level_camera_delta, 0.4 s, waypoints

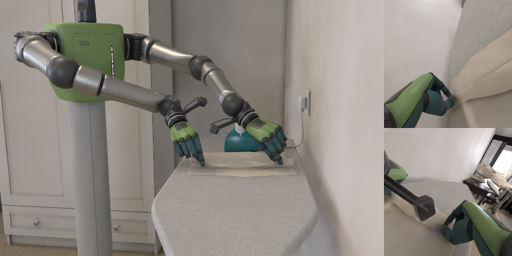R 22 316 1162, 36 91 -19, 11 -25 -96, 0, tips 16 38 124, 16 56 125, 7 43 68, -10 42 60, -22 41 54. L 245 314 1159, 52 85 -7, -27 24 93, 0, tips 15 -39 124, 16 -56 125, 7 -43 68, -10 -41 61, -22 -41 55. Camera 1219, 0 18 98, 100 1 0

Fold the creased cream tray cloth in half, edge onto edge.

R500492499500500500512t500490500i499510500m500499504r500499504l501498504 L500493499500500500512t500511500i499491500m500499506r500500503l500501504
